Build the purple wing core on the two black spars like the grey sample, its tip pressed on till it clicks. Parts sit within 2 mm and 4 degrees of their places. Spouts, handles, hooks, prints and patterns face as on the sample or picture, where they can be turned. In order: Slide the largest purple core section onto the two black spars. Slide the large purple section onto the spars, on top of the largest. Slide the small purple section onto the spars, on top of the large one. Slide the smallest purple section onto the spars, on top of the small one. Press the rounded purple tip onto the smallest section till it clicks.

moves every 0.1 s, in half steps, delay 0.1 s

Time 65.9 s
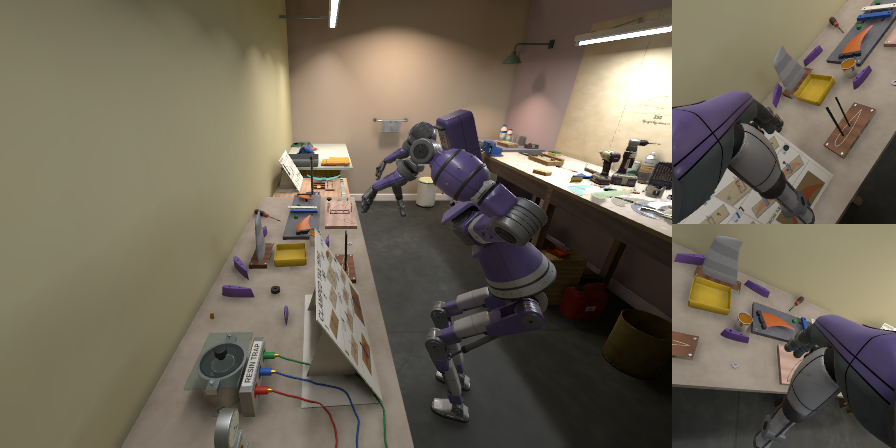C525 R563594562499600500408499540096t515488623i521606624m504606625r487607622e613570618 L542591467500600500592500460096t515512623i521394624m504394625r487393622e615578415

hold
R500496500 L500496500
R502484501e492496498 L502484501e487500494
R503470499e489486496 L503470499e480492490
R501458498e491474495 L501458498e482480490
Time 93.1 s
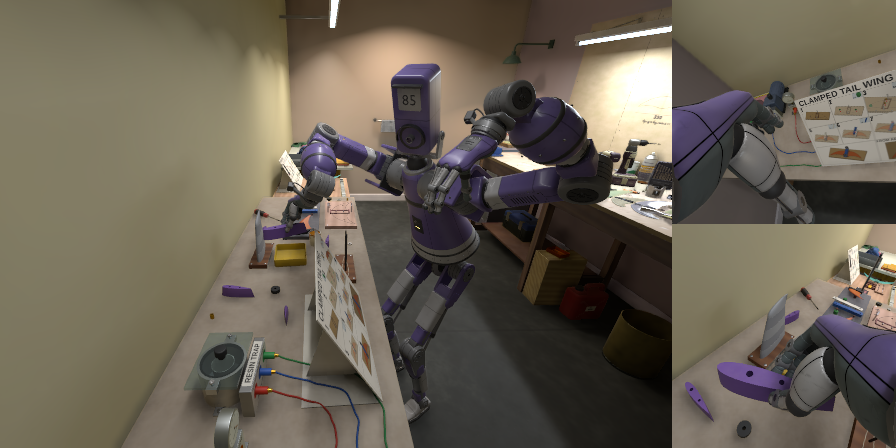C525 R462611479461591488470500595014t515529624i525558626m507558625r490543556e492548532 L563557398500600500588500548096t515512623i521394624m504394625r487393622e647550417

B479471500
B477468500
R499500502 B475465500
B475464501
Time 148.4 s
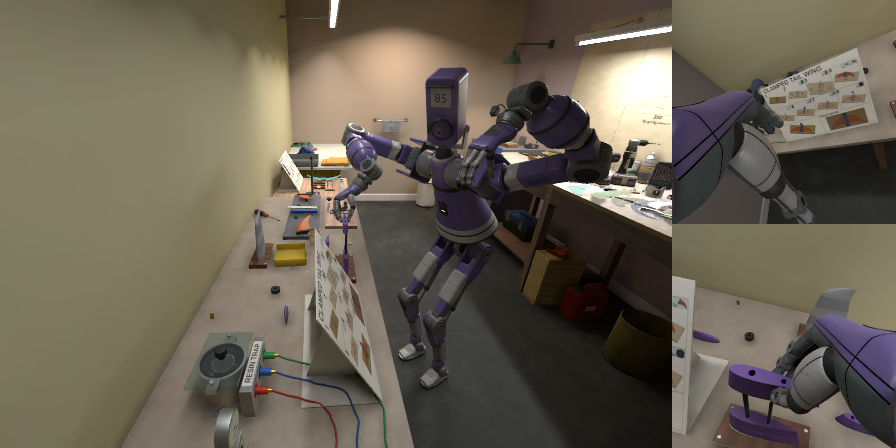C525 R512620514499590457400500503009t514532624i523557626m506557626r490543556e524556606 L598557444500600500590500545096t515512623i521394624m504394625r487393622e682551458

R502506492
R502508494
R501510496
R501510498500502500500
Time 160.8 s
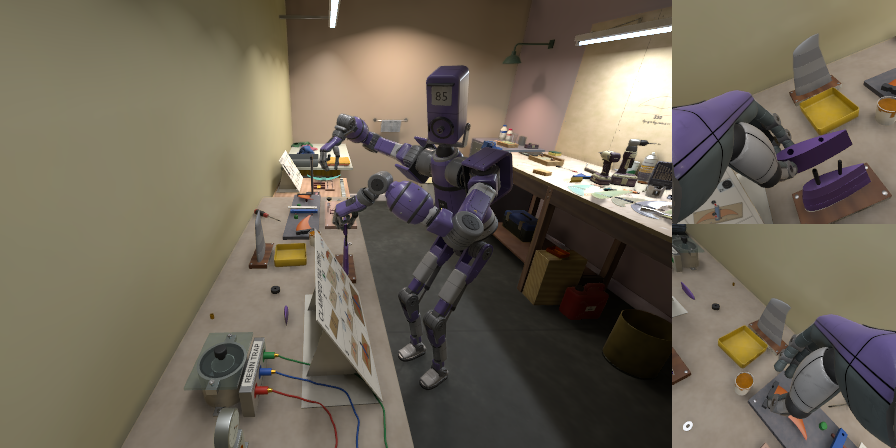C525 R499589593509598483410500455029t515525625i524569626m507569625r490541566e555574668 L513618496499596529600500502009t515464624i524439625m506442625r490458556e600603455

L504506508501500503500
L503506509
L503506509501500503500
L503506511
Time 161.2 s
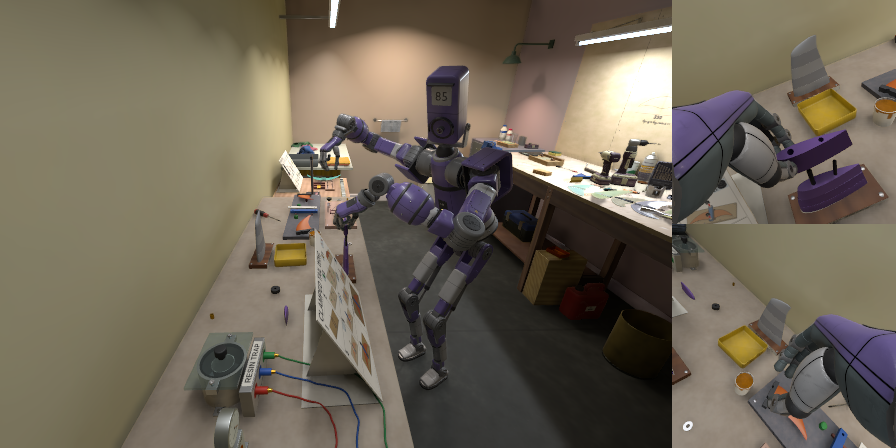C525 R499589593509598483410500455029t515525625i524569626m507569625r490541566e555574668 L513619498498595530600501502009t515464624i524439625m506442625r490458556e601603454

L503506509501498503500
L503506509
L502506507
L502508507
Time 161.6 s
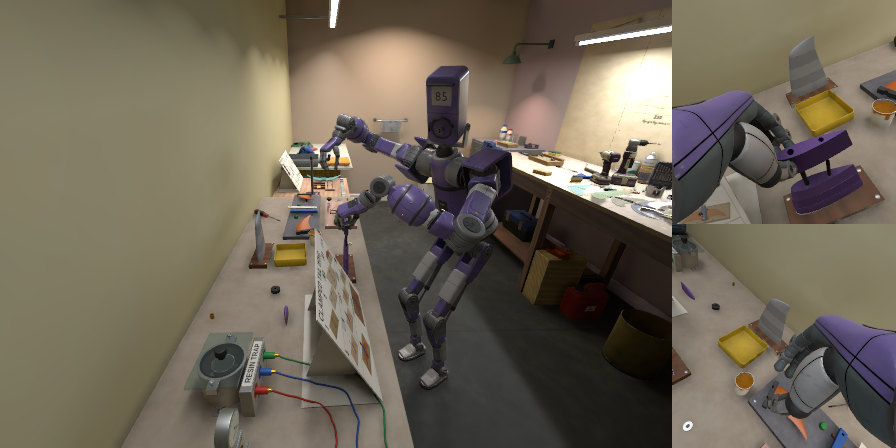C525 R499589593509598483410500455029t515525625i524569626m507569625r490541566e555574668 L514621500497595530600503503009t515464624i524439625m506442625r490458556e602605454

L501510504
L500512500
L500510500i498510497r500499500
L500510500
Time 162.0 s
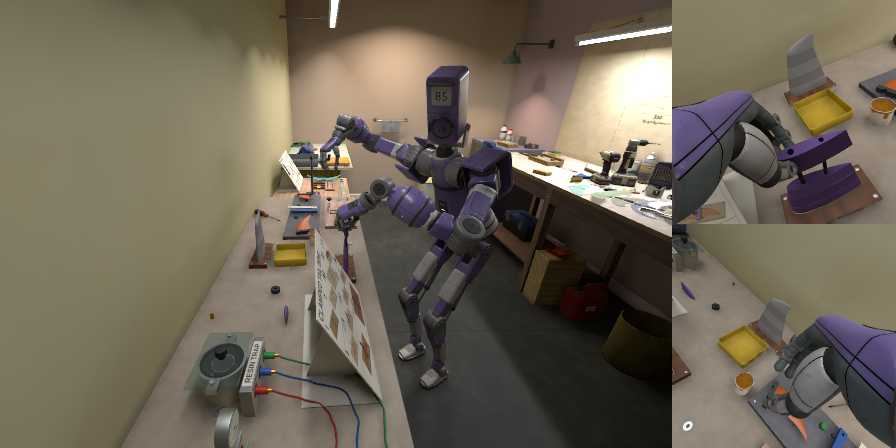C525 R499589593509598483410500455029t515525625i524569626m507569625r490541566e555574668 L514623501496595530600503503009t515464624i524439625m506442625r490458556e602606454

L500512500
L500510500
hold
hold
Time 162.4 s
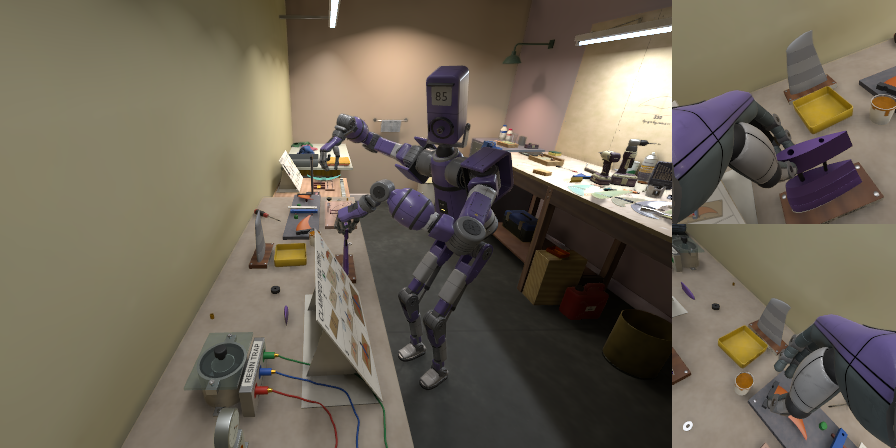C525 R499589593509598483410500455029t515525625i524569626m507569625r490541566e555574668 L514625501497595530600503503009t515465624i524440625m506442625r490457556e603607455

L500516500
L500532500
L500540500
L501536498499500502500
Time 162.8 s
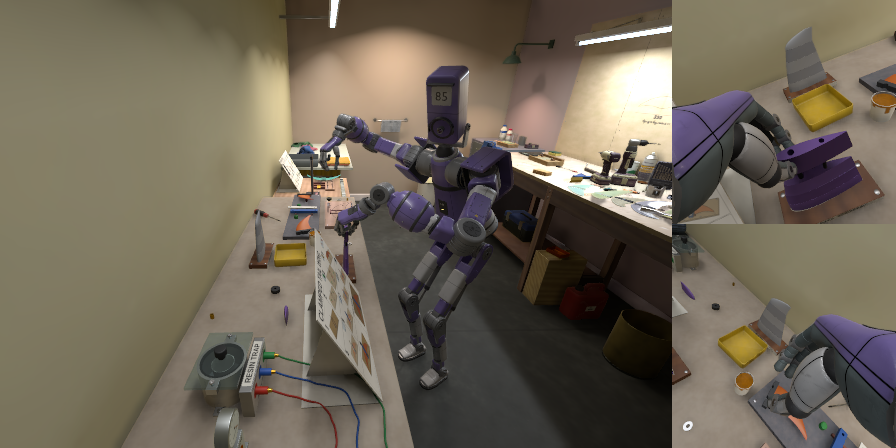C525 R499589593509598482410500455029t515525625i524569626m507569625r490541566e555574668 L514628501497595530600503503009t515465624i524440625m506442625r490457556e604609455

L500528500
L500522500
hold
hold
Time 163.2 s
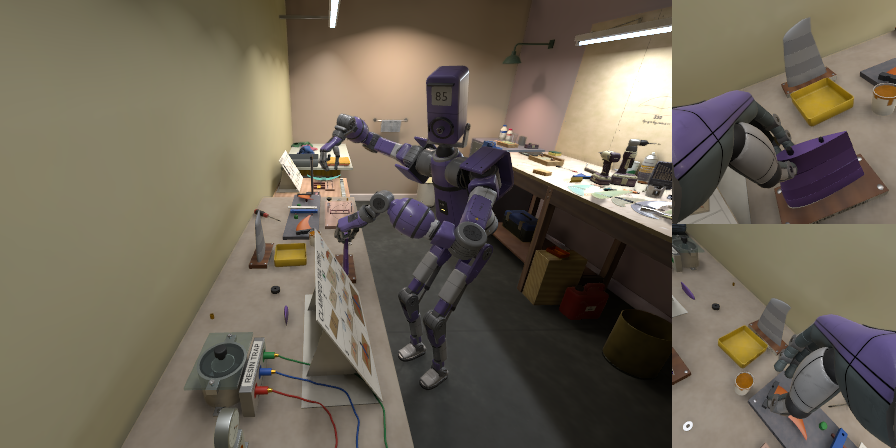C525 R499589593509598483410500455029t515525625i524569626m507569625r490541566e555574668 L514634501496595530600503503009t515465624i524440625m506442625r490457556e605612455

hold
L500502500t501487496i499507497m500506497
Lt500496499i499502499m500502499
Lt500501500i500499500m500499500
Lt500501500i500499500m500499500
Lt500502500i500498500m500498500
Lt500502500i500498500m500498500
Lt500506500i500494500m500493500r500501502
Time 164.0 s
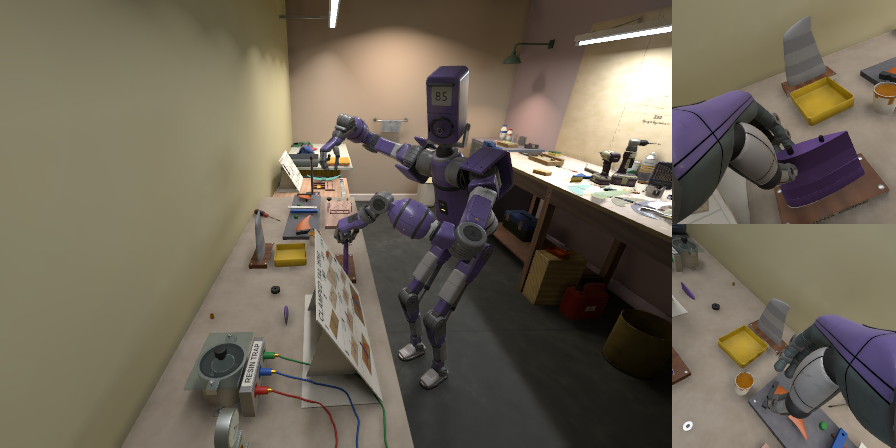C525 R499589593509598483410500455029t515525625i524569626m507569625r490541566e555574668 L514635501496595530600503503014t514467624i524438625m506440625r490457556e606612455

Li500496500r500501505
Lr500503506
Lt501502500r500502506
L500494500r500501505
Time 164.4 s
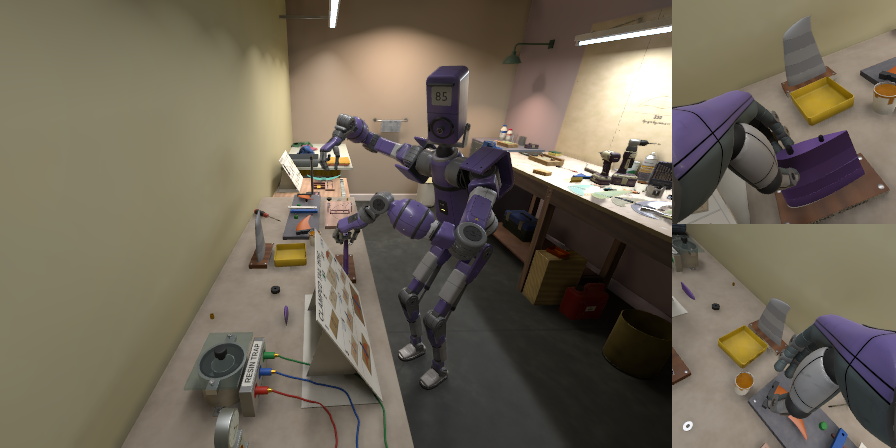C525 R499589593509598483410500455029t515525625i524569626m507569625r490541566e555574668 L514635501496595530600503503024t514473624i524434625m506433625r490459561e606612455

L501470496
L500440494500502500500r500500502
L498424493496510499500i500499500
L497422495492520498500
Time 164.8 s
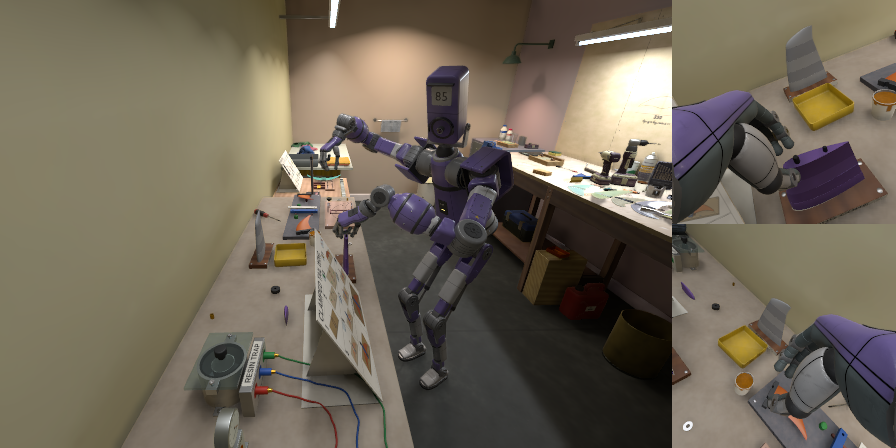C525 R499589593509598483410500455029t515525625i524569626m507569625r490541566e555574668 L514627500496595530600503502025t515473624i524434625m506433625r490460565e604609455

L497426495490528499500
L497432495487532500500
L496434492487534502500
L495436488487534502500
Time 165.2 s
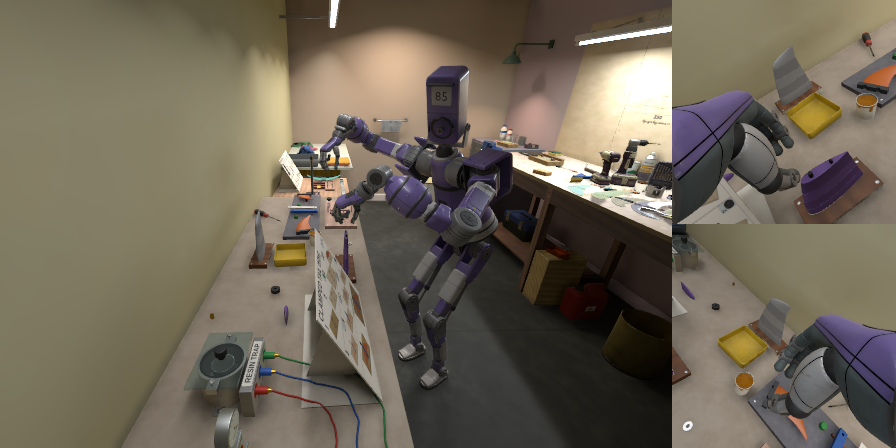C525 R499589593509598483410500455029t515525625i524569626m507569625r490541566e555574668 L514612499502598522598502481026t515473624i524433625m506433625r490460566e598600455

L495440477487534502500
L492448466487534502500
L491460455488534505500
L489466448487534507500
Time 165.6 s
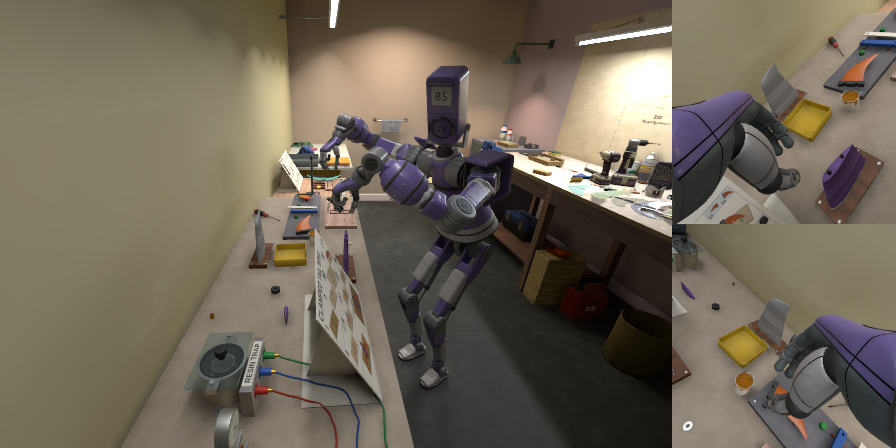C525 R499589593509598483410500455029t515525625i524569626m507569625r490541566e555574668 L513600492505599512590501457026t515473624i524433625m506433625r490460566e593591457

L488476444487534507500
L489482442488532505500
L490488451490528505500
L492490460492522506500
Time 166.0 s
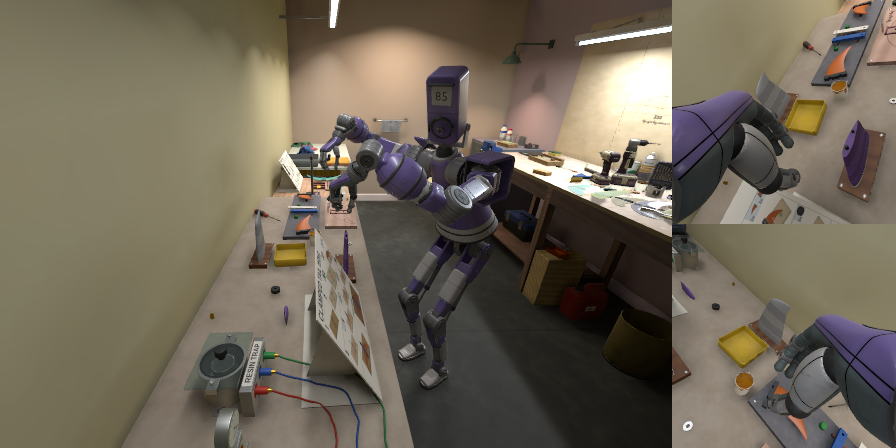C525 R499589593509598483410500455029t515525625i524569626m507569625r490541566e555574668 L510595480502600503577500436026t515473624i524433625m506433625r490460566e590584459

L495494477494514505500
L498500493497504501500
hold
hold
hold
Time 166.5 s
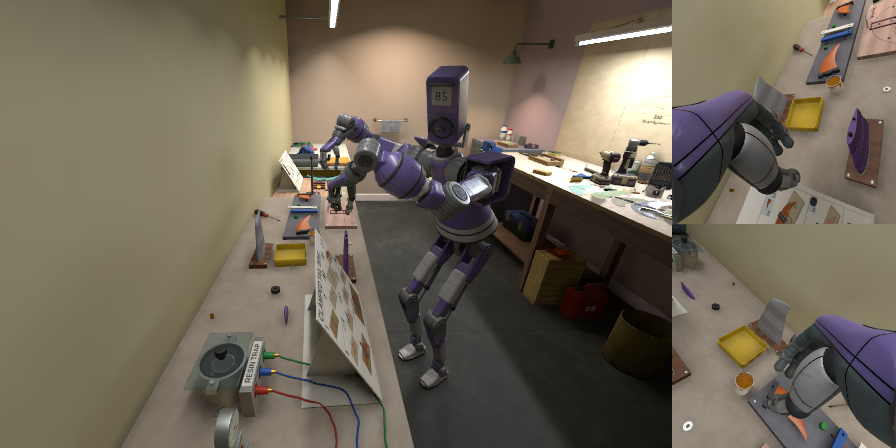C525 R499589593509598483410500455029t515525625i524569626m507569625r490541566e555574668 L509594476500600500571500430026t515473624i524433625m506433625r490460566e588581460

B500501499
B501503497
B501506494
L501500498 B501508491
B501510488
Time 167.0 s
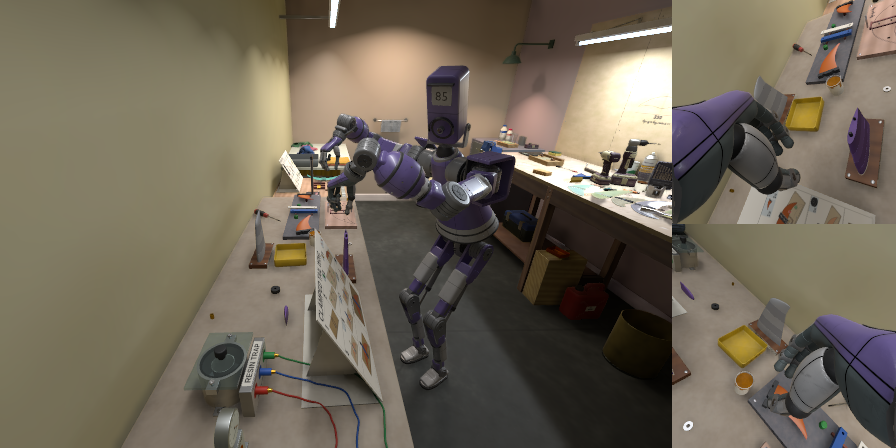C525 R499589593509598482410500456029t515525625i524569626m507569625r490541566e556574668 L509594476500600500571499430026t515473624i524433625m506433625r490460566e588581459

B502513486
B502515484
B502517482
B502519480
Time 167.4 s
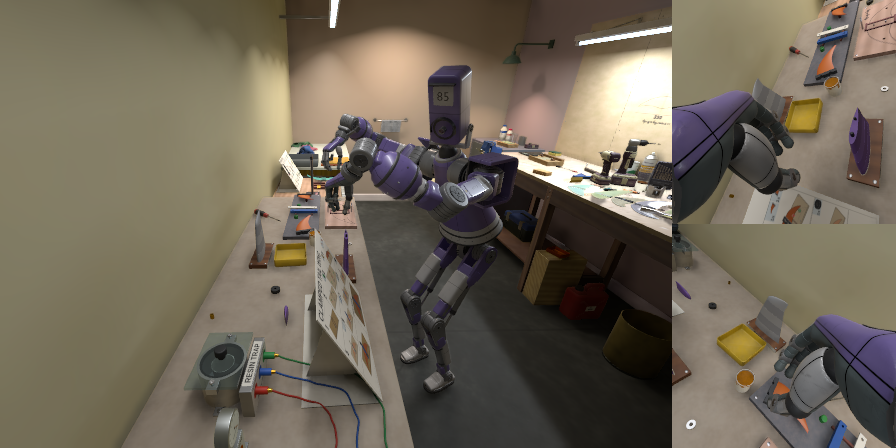C525 R502589593508598482408500460029t515525625i524569626m507569625r490541566e562574666 L507594476500600499568499427026t515473624i524433625m506433625r490460566e585581456

B503521477
B503523474
B504525472
B504527471
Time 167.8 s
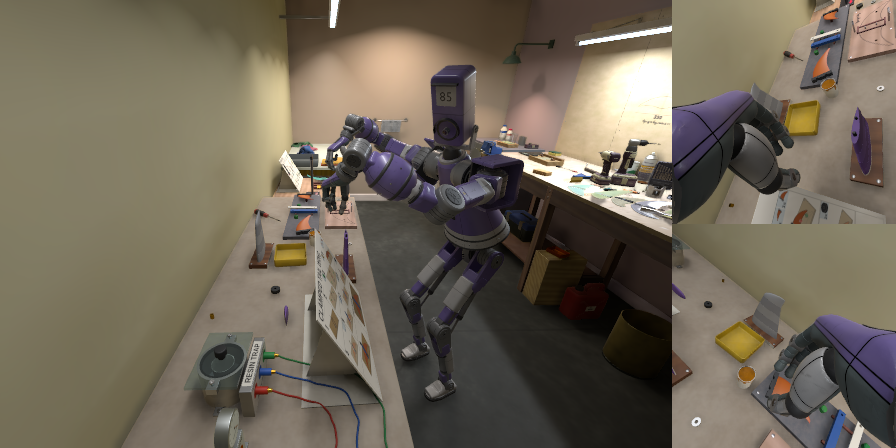C525 R507589594507598481406500466029t515525625i524569626m507569625r490541566e571574662 L504594477500600499563499422026t515473624i524433625m506433625r490460566e580581451

B504528469
B504529467
B505531465
B505533464
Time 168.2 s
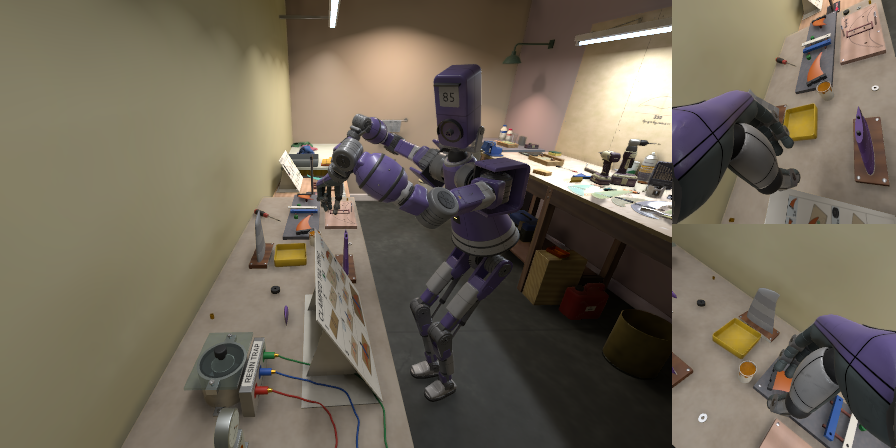C525 R514589594505598481403500475029t515525625i524569626m507569625r490541566e584574656 L500594477500600500555499417026t515473624i524433625m506433625r490460566e573581445

B505534463
B505536461
B506537459
B506537459
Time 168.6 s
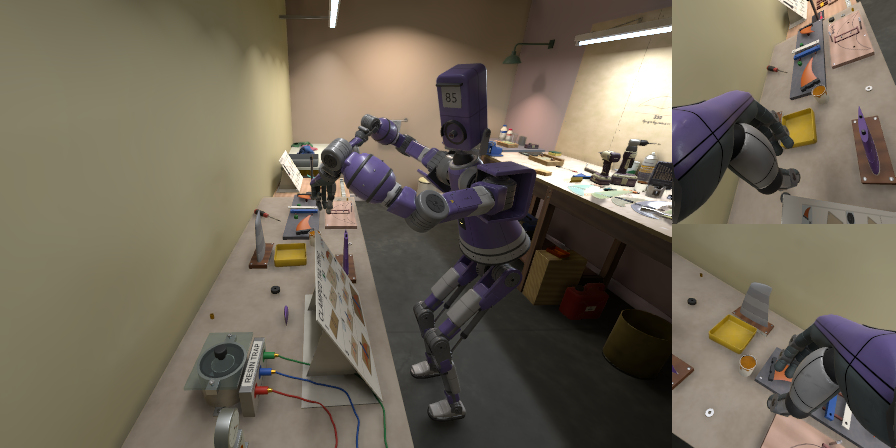C525 R521589593503598480401500486029t515525625i524569626m507569625r490541566e599574647 L495594479500600499546499411026t515473624i524433625m506433625r490460566e564581439

B506538458
B506538458
B506539457
B506540456
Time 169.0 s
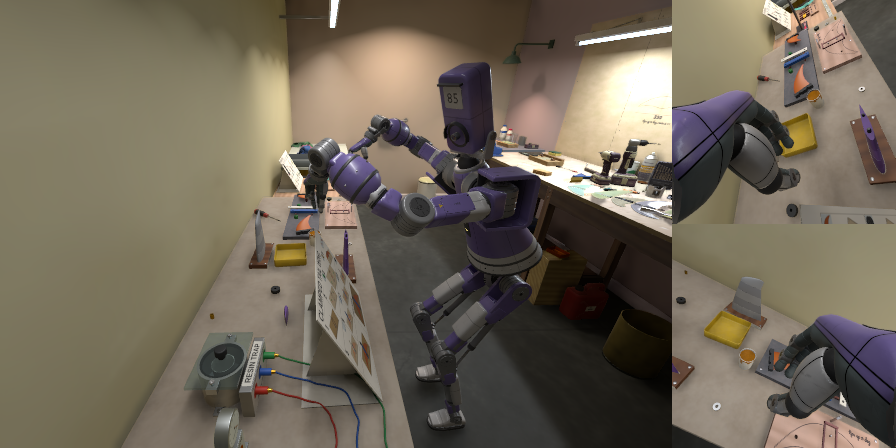C525 R530589591501598480400500499029t515525625i524569626m507569625r490541566e613574635 L489594481500600499534499406026t515473624i524433625m506433625r490460566e553581432

B507541455
B507541454
B506541454
B506541455
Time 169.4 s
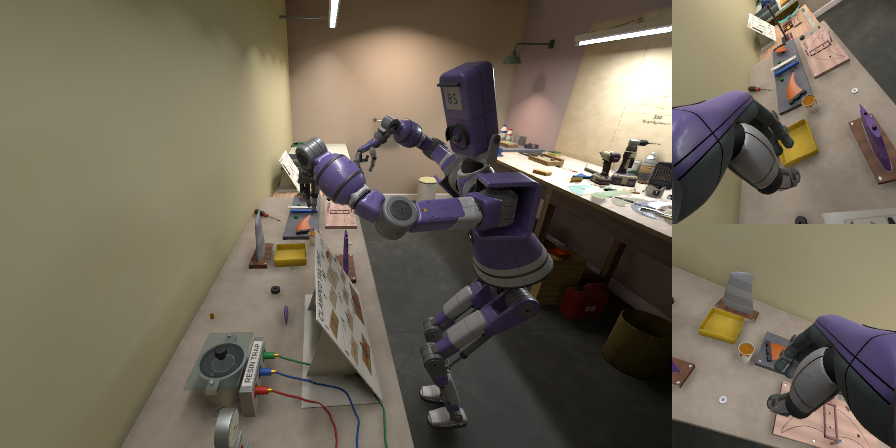C525 R539589588498598480401500512029t515525625i524569626m507569625r490541566e627574620 L484594484500600500521500402026t515473624i524433625m506433625r490460566e540581428

B506540456
B507540455
B507540456
B506540457
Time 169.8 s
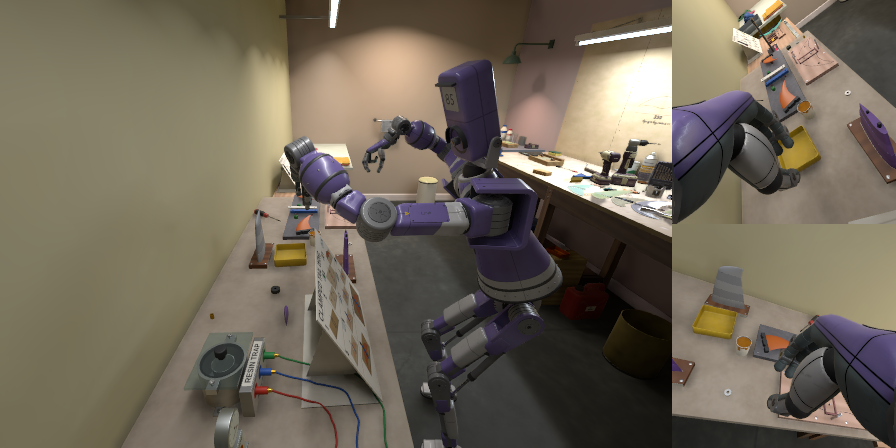C525 R548589583495598481403500525029t515525625i524569626m507569625r490541566e639574603 L479594488500600499508500400026t515473624i524433625m506433625r490460566e527581424

B506539457
B506538457
B506537459
B505536461
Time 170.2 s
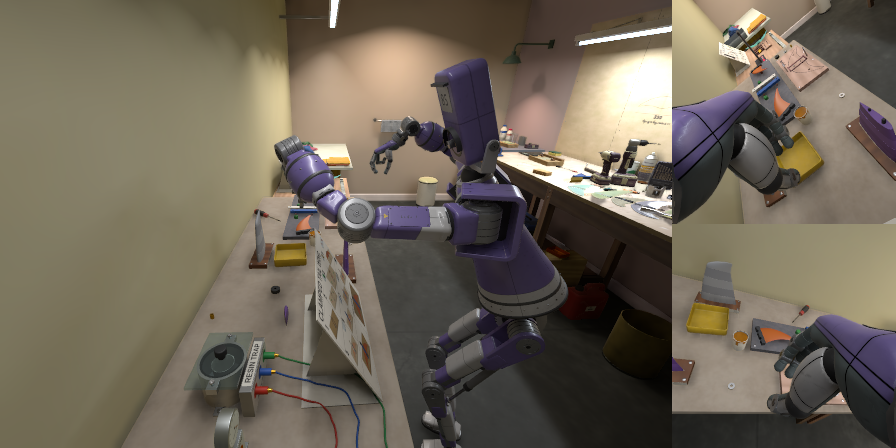C525 R555589578493598482407500538029t515525625i524569626m507569625r490541566e649574586 L475594492500600500495500400026t515473624i524433625m506433625r490460566e514581423

B505535462
B505533463
B505532465
B505531466
